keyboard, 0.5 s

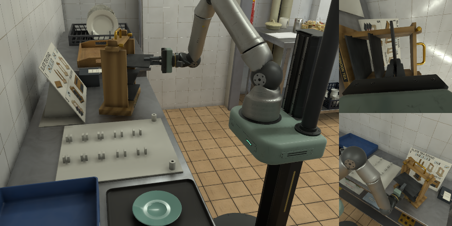R -99 423 1389, -99 1 -14, -1 -100 0, 6. Base. Camera 650, 1 45 89, 100 -2 0

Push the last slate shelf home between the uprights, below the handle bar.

> a59 w4 x6
